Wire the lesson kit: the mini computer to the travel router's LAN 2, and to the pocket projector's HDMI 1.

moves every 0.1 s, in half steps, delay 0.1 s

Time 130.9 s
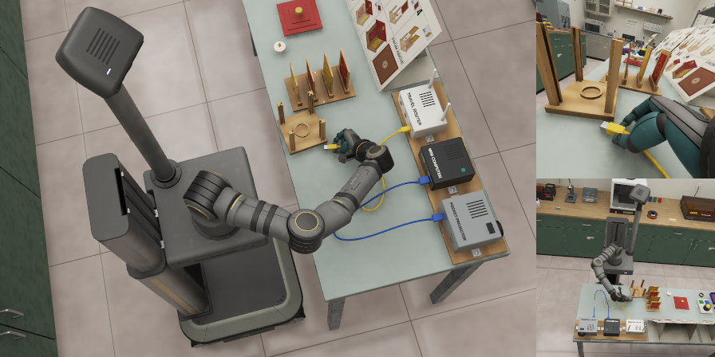C569 R517922436446584502502500600003t513529604i514551605m506537554e494862353

R500462500
R500468500
R500476500
Rt503516494
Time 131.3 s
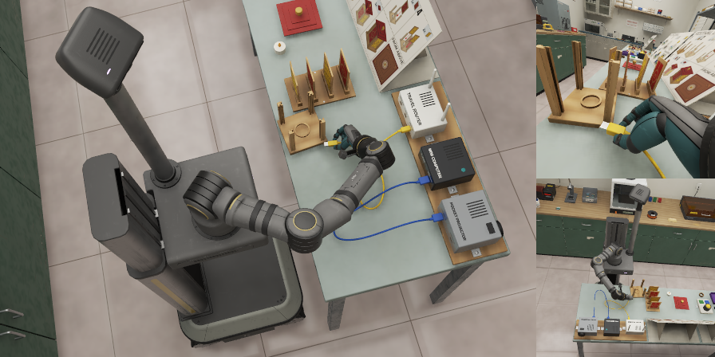C569 R517916436446584501502500600003t511529604i514551605m506538553e494858353

hold
hold
R507492492498498504500
R513484483493494508500
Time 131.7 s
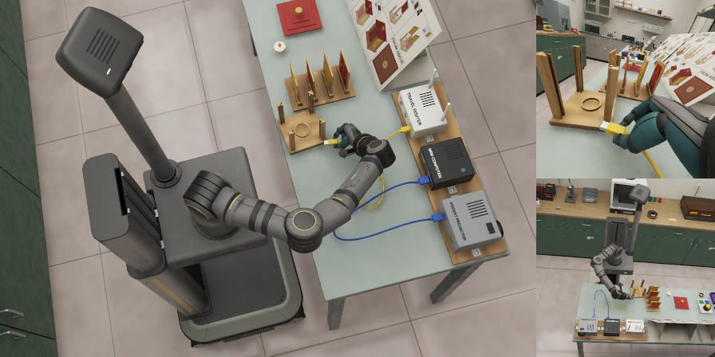C569 R517914436446584501502500600003t512529604i514551605m506538553e494858353

R520474473489484507500
R520470467488474501500e514502531
R518470467490456493500t503515494e515504541
R512474467491442485500e515502545
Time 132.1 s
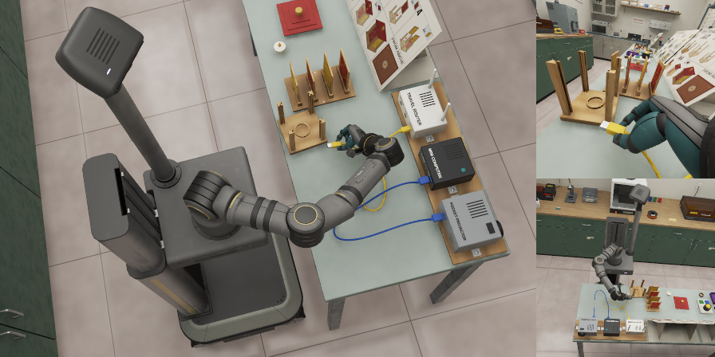C569 R520911433443582495496504600003t512529604i515551605m506538553e495857356

R508478472494432477500
R504480474496428472500
R502482476496424470500
R500482474496424470500
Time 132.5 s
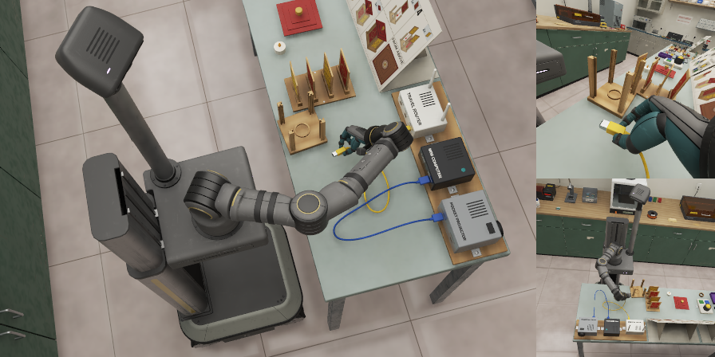C569 R523906426462587470457512590003t513529604i515551605m506538553e498855364

R500482474496422470500t503516495i501485495
R500484472498422472500
R506488474496422476500
R512492475493424479500
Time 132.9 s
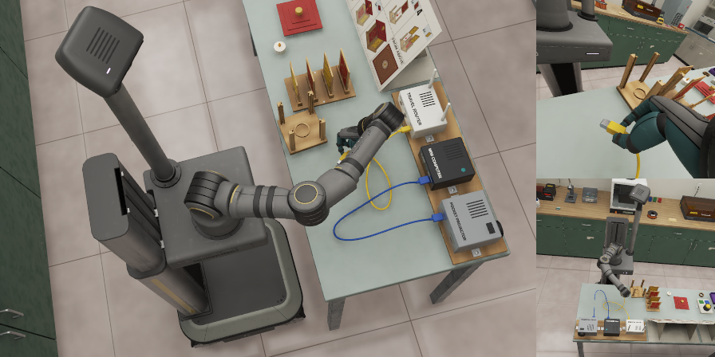C569 R524903421497591459424525560003t514529604i513551605m506538553e497849367

R518496479489422485500
R523500482487422491500e494464532
R527504484484420493500e493460538
R531506482484420495500e492464531
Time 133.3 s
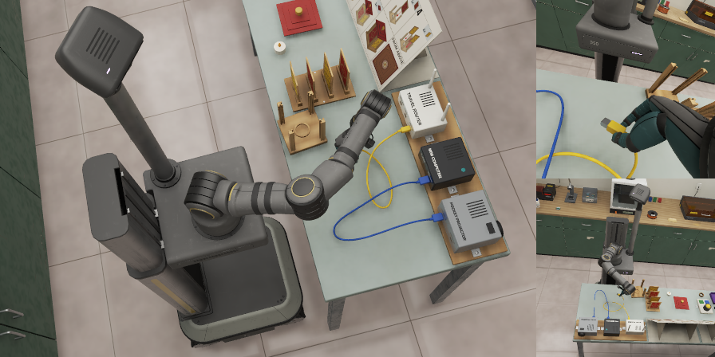C569 R528903417527588460408535516003t514529604i513551605m506538553e496844370

R531506482482420495500e490468523
R531504480482420497500e489468515
R531504480482420495500e488470503
R531506480482420497500e489478491
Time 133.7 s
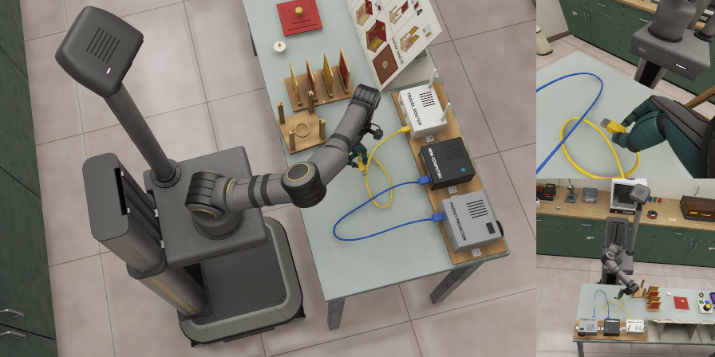C569 R534904414548582470414537466003t514529604i513551606m506538553e495838375

R533508482482422497500
R539510487482424497500
R547516493482428497500
R552520500480430499500
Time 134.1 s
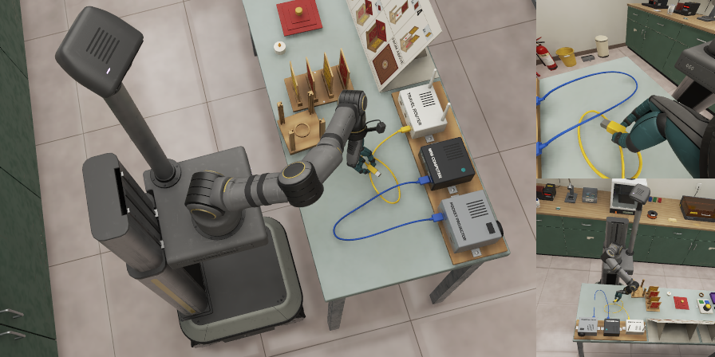C569 R540905412559579486438533429003t514529604i513551606m506538553e493834374

R558526508478434500500
R561530512478436500500
R565532515480440501500
R563530514480444501500t501514495i503484494
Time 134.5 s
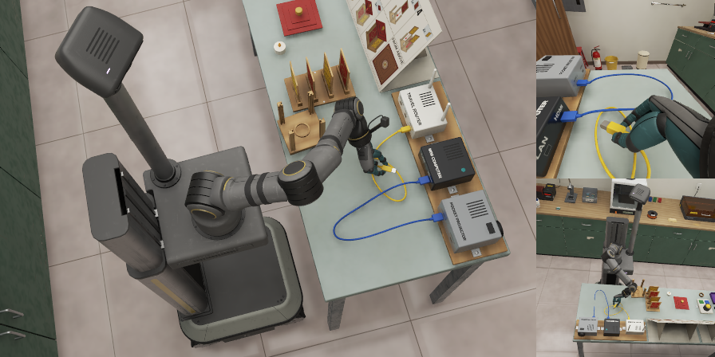C569 R551910413562578504479521404003t514529604i513551606m506538553e493835375

R557524512482452501500e510520505
R547518511486462499500e508518503
R536512507492476499500
R522506504
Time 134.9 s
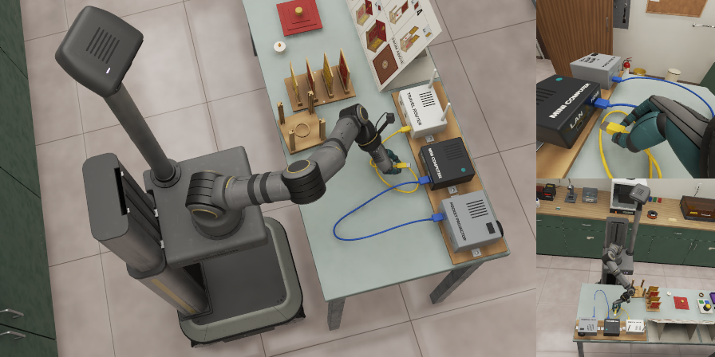C569 R562914416559580514510509401003t514529604i514551606m506538553e495838376

R512502501500496500500
R504498500
hold
hold
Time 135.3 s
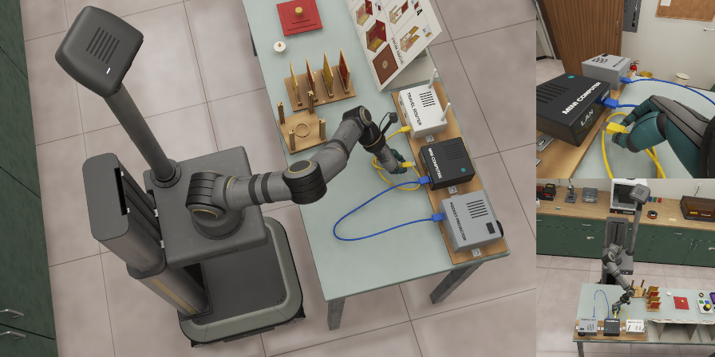C569 R565915417558580516516508402003t514529604i514551606m506538553e495839377

hold
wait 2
R502502500494496494500
R504504502491490485500
R508506507485486479500
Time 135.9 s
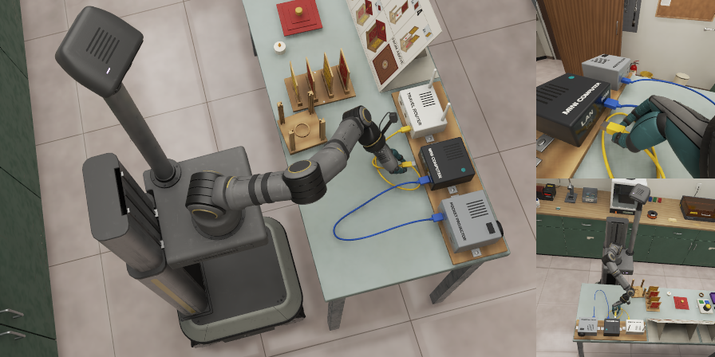C569 R565915417558580516516508402003t514529604i514551606m506538553e495839377

R511506509486484477500
R512504507487490483500
R512502503
hold
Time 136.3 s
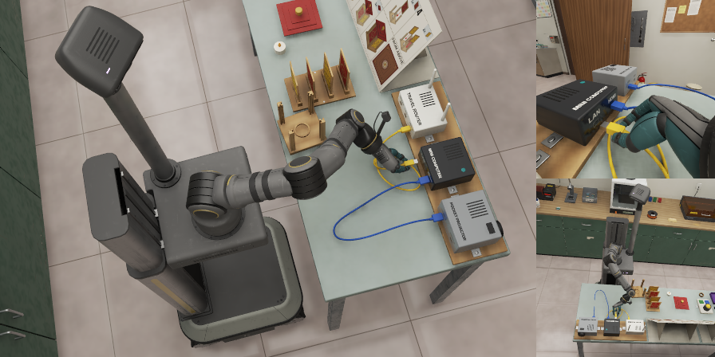C569 R567916418567573514525496403003t514529604i514551606m506538553e496840380

hold
hold
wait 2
R502500500500498496500
R506500502500496494500
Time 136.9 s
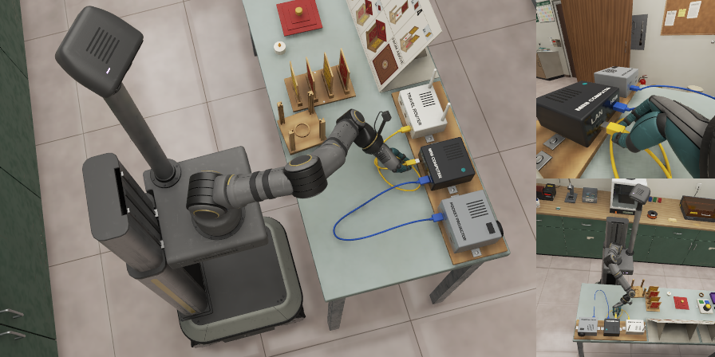C569 R568916418568572514525495403003t514529604i514551606m506538553e496841381

R508500503503496492500
R508500501
R508502499
R508502499500500498500
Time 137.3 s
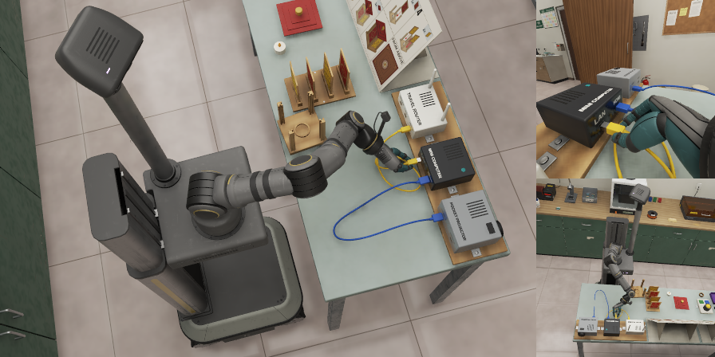C569 R569916419570570516527495404003t514529604i514551606m506538553e496841381

R508502499
R508500501
R508500501
R508498501
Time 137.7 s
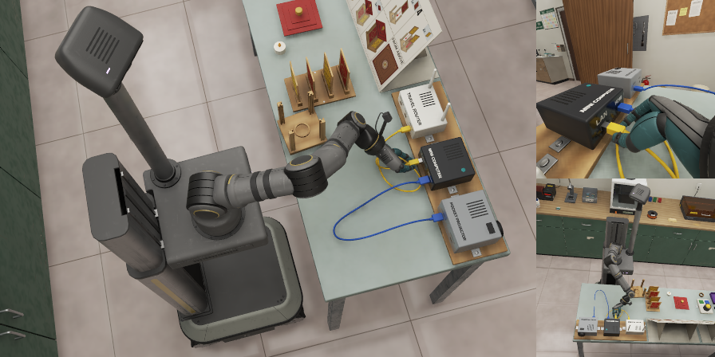C569 R570917419571569516527495404003t514529604i514551606m506538553e496842381

hold
hold
hold
hold
R504500500t501514495i503483493
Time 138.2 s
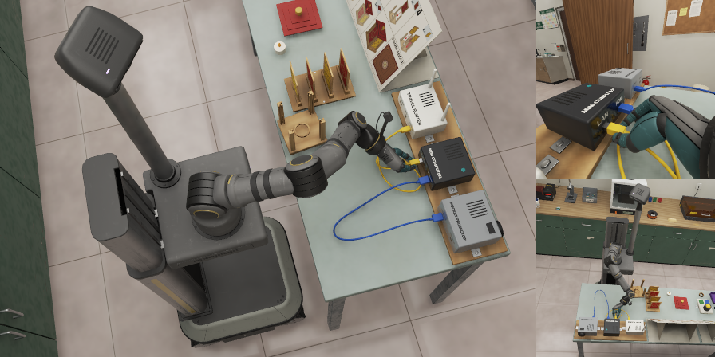C569 R571917419571569516527495404003t514529604i513551606m506538553e496842381

hold
hold
R506498502502500500500t502521491i503476489
R508498503506502502500t502526488i503472486
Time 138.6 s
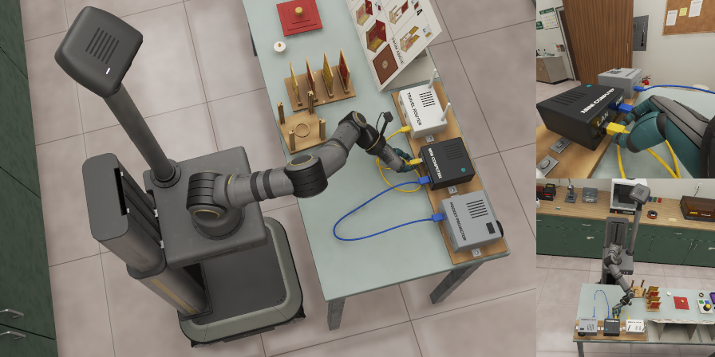C569 R571917419571569516527495404003t514529604i515551605m506538553e496842381

R510498505508506503500t503527487i505472485
R510500505506510502500i506472485
R510500505504506500500
R512500503502498500500
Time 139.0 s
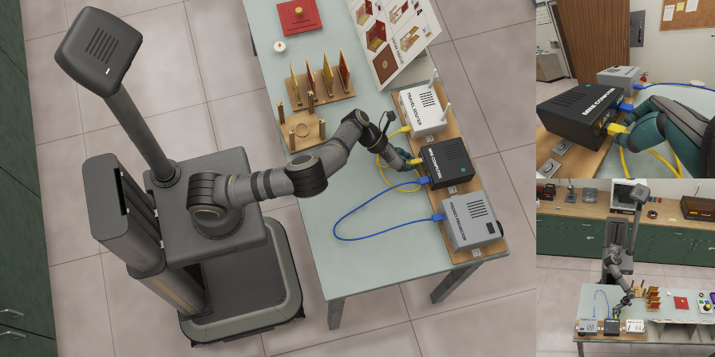C569 R571917419570570515523498403002t513530604i513551605m506538553e497843382

R514500503502498500500
R514500505500502500500
R514500505500502500500
R516500503500496498500
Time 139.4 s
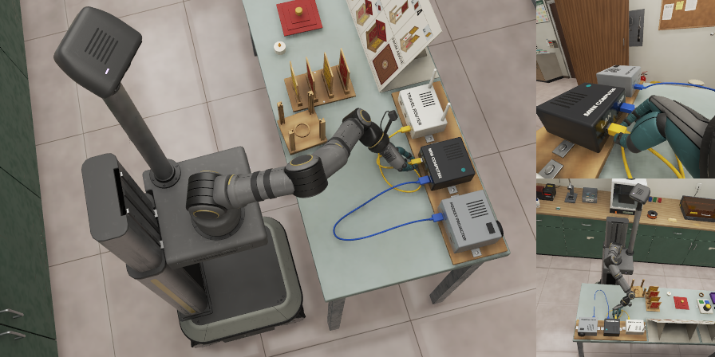C569 R572916419570570515522499402002t512530604i513551605m506538553e497843382

R518500505500498498500
R518500507500502500500
R518500507
R516500505502498500500
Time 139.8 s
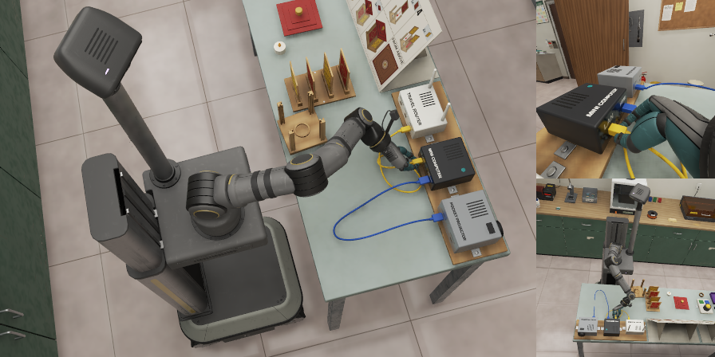C569 R573916420570570514521499402002t511530604i513551605m506538553e497844383

R516500505t507525488
Rt506526487i506472486
R516500505500498498500
R516500501
R514502503
hold
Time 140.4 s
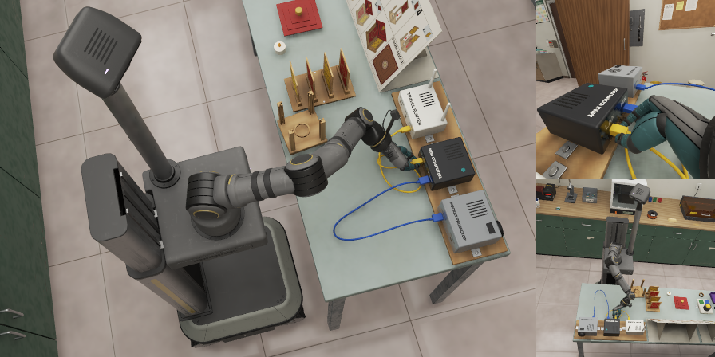C569 R574916420570570515523499403001t510531603i513551605m506538553e497844383

R508502501496494498500
R504502498492492497500
R500502498492492497500
R496502498
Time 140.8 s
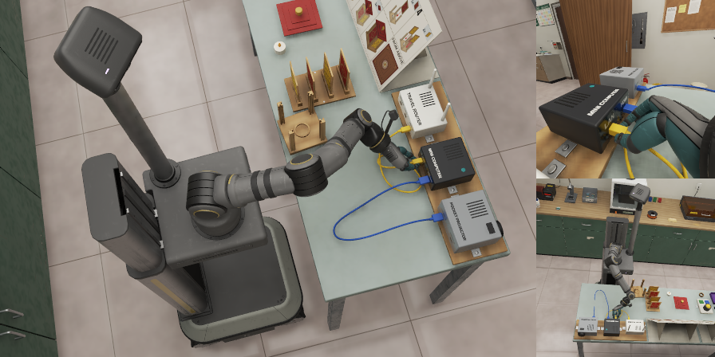C569 R573916420570570515525496403002t511530604i513551605m506538553e497844383

hold
hold
Rt503527487
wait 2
R500500500t501514495i503485495
Rt501500500i500499500
R500498500t500499500i500501500
R498496500t500499500i499501500
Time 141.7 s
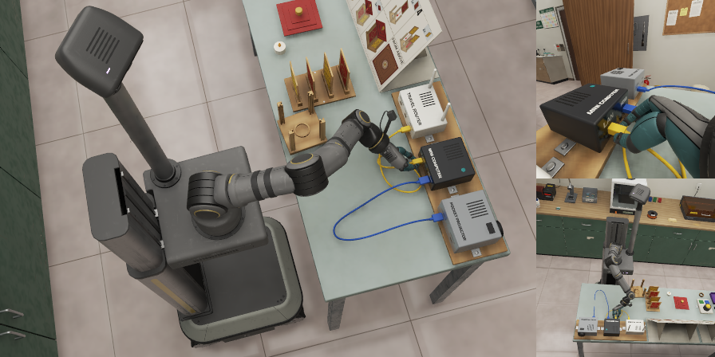C569 R573917420570569515526495404003t512530604i514552606m506538553e497843383

R492488497t500498500i500501500
R484478495t500498500i500502500
R474464494t500494500i500504499m500499503e489470479
R469456492m500498504
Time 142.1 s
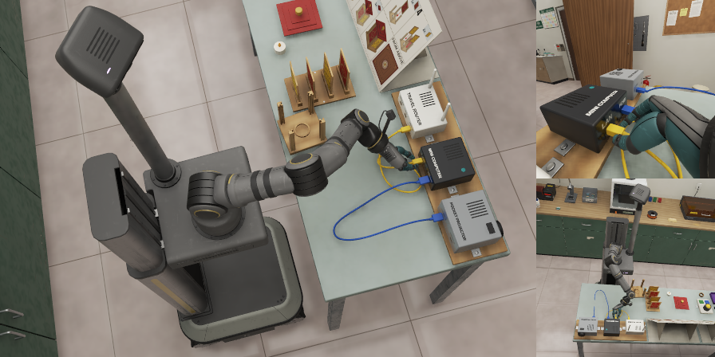C569 R572915419570569516526495404007t512527604i513555606m506538553e496841382

R472456492i500501499m500500505
R478466494m500500505
R488482497500500500500i500499500m500500505
R494492498m500499503
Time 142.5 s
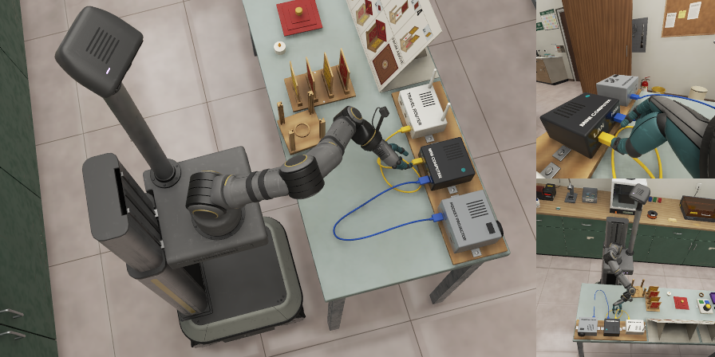C569 R567908418570569516527495404012t512522604i513557605m506537558e494835379

Rm500500502
hold
hold
Rt500499501i500502501m500500501
Rt500492502i500510502m499501510
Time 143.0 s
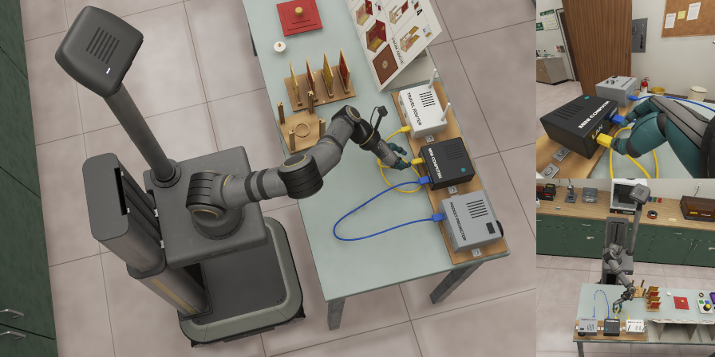C569 R566907418570569516527495404012t512522604i513557605m506536562e493834378

Rt500481502i501518502m498510528
Rt501473499i504524499m497531539
Rt501475497i506522497m500546531
Rm502539515
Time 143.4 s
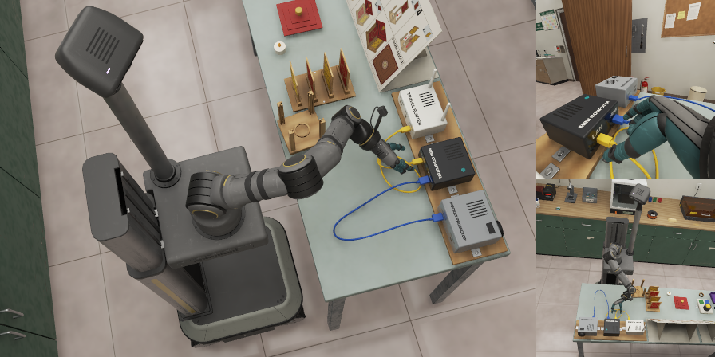C569 R566907418570569516527495404053t512501606i515579607m503554598e493834378

Ri504507498m502526503
Rm501513500
Ri501501500
hold
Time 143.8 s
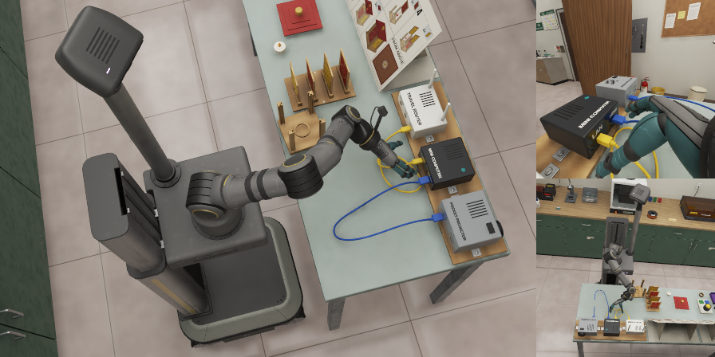C569 R566907418570569516527495404081t513490603i520589604m505588605e493834378

hold
R488494497504502500500t500507501i500495501m500498500
R470488496510504503500t500512501i500489501m500492500
R442478492520510507500t500515501i500487501m500488500
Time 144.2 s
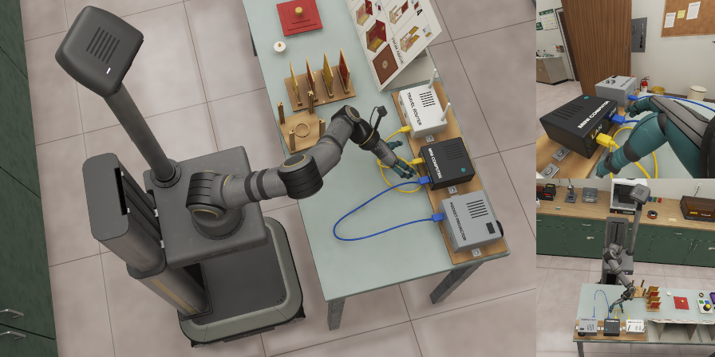C569 R565906418570569516526496404081t513493604i520586605m505588605e493834378

R417472488527514512500t500513500i500488500m500488500
R393464486535520514500t500512500i500489500m500488500e456444447
R379460485539522515500t500506500i500490500m500488500e446440440
R371460485535522514500t500505500i500495500m500495500e440442444
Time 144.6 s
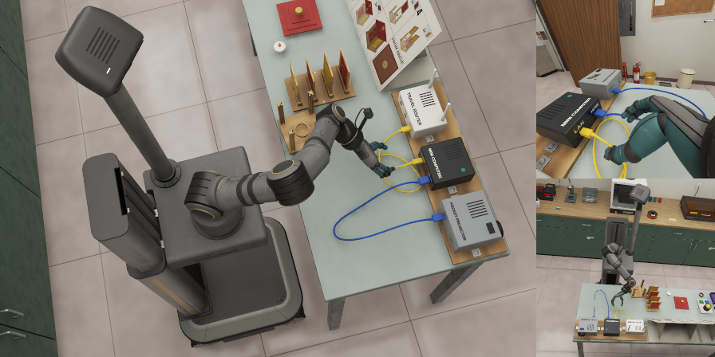C569 R549901416567570522517515403050t513509604i520570605m505573605e488825371

R369464487527522512500i500497500m500495500e439446458
R364474492511520509500t500505500m500499500e449456484
R364482498498516504500t500513498i500494499m500494498e463464511
R361490504482514499500t500502500i500498500m500498500e483472545
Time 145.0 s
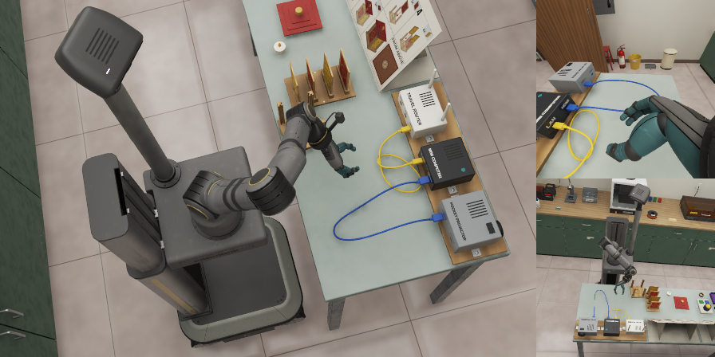C569 R525895414566571524503530404040t513514604i520566605m505568605e477816363

R361494508472512496500t500497500i500501500e499482572
R361498510464512493500e509492595
R363500510465508491500e500494612
R375502515469502490500e487498621
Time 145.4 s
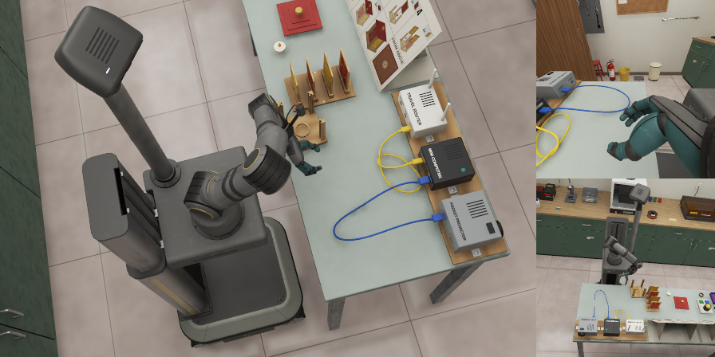C569 R500894415570571507496513401039t513514604i520565605m505566605e475812374

R388506526475494486500e473498624
R409514540485480483500e469508620
R428520551493466479500e464514612
R450524557502458478500e463516596
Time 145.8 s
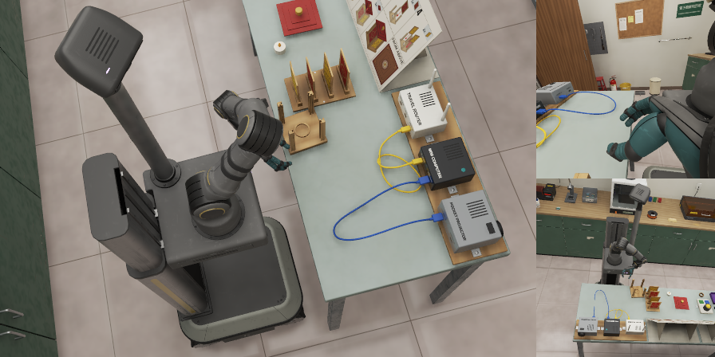C569 R480895420577564503504499400040t513513604i520566605m505566605e471811396

R464522556505458480500e458514581
R477518544505466484500e468514558
R486512531505476490500e479512539
R493506516502486494500
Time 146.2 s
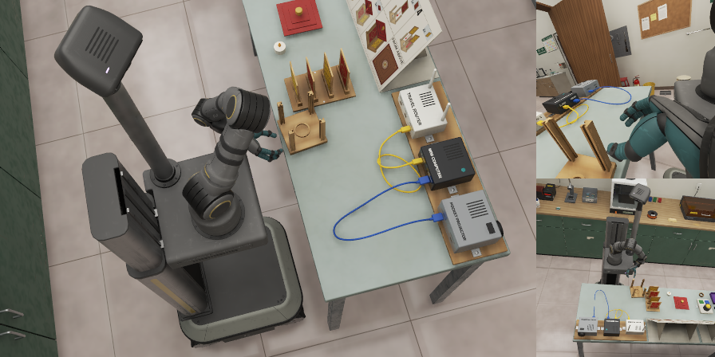C569 R474899430581554523528500404040t513513604i520566605m505566605e465814412

hold
hold
R502500498
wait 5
R504498498
hold
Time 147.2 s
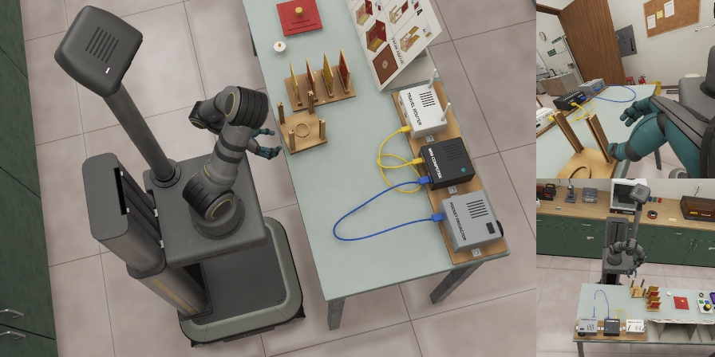C569 R473899431581552527532500405040t513513604i520566605m505566605e463816414

hold
R502500498
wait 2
R506504498t500505500i500495500m500495500
R510510501
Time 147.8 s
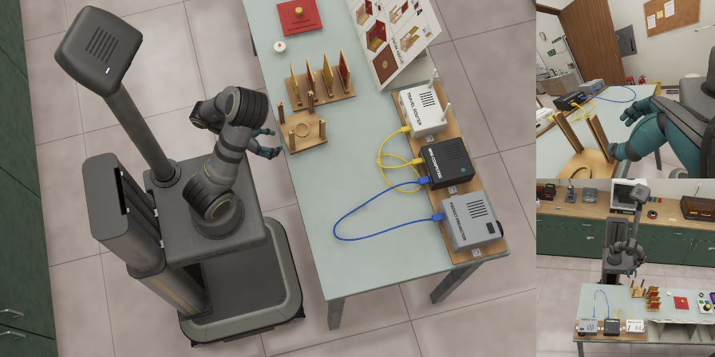C569 R474899431581552527532500405040t513514604i520566605m505566605e463815414

R520518503i500495500m500495500
R528526508t500499500i500499500m500499500
R533532508t500507499i500497499m500496499
R537532511t500501500i500498500m500498500
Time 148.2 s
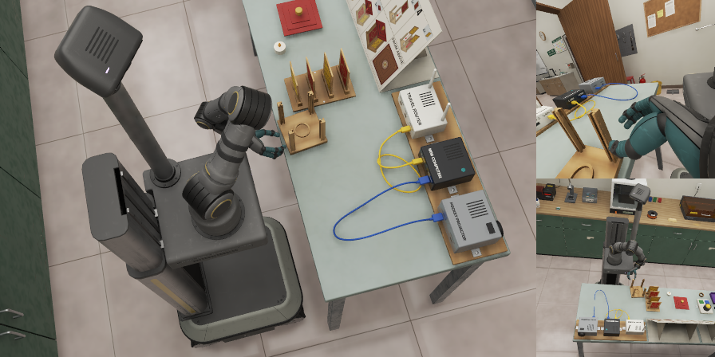C569 R477903432581552527532500405031t513517604i520561605m505561605e465817415

R533526508t500505499i500497499m500497499
R530520506t501514497i499492499m500492498
R520514505t500501500i500499500m500499500
R514508503t499496501i500502501m500503501
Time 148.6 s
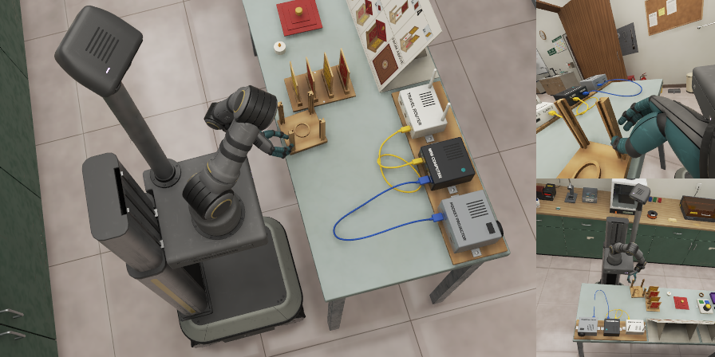C569 R483908434581552527532500405015t514527603i519555604m505554604e468821417

R508504501
hold
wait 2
Rt500505500i500495500m500495500
hold
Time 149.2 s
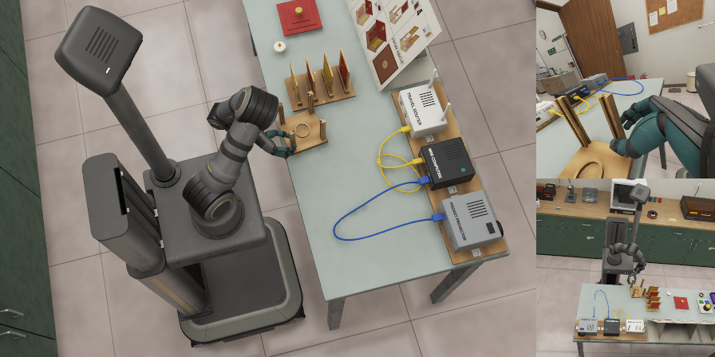C569 R484909435581552527532500405026t512520604i520558605m505559605e469822417

Ri500495500m500495500
Rt500503500i500495500m500495500
Rt500503500i500495500m500495500
Rt500503500i500494500m500495500
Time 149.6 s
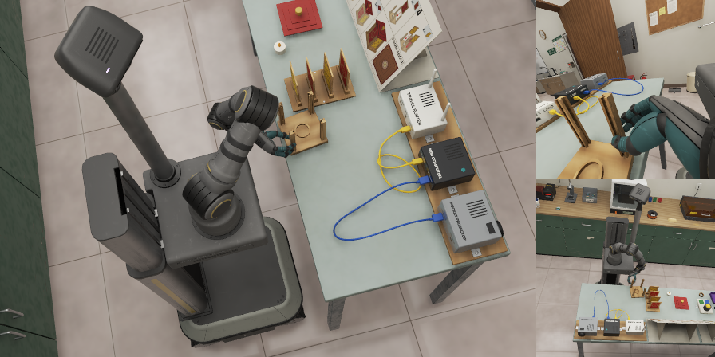C569 R484909435581552527532500405016t513525604i520553605m505554605e469822417

Rt500499500i500499500m500495500
Rt501505499i500497499m500498499
Rt502516495i499493497m500494497
Rt503526489i498489495m500490494
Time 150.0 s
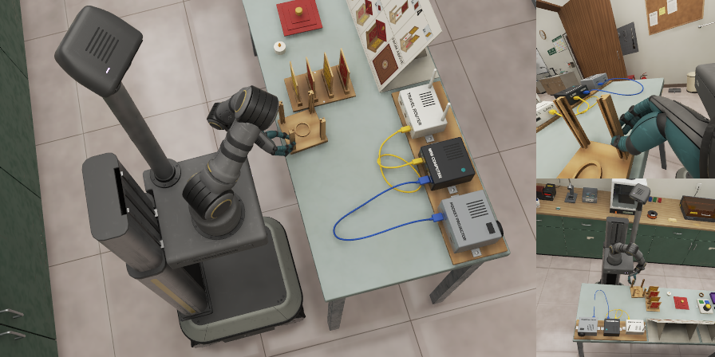C569 R484909435581552527532500405011t513526604i520549606m505549606e469822417

Rt503526489i498488495m499489494
Rt503526489i497487495m499488494
hold
hold
hold
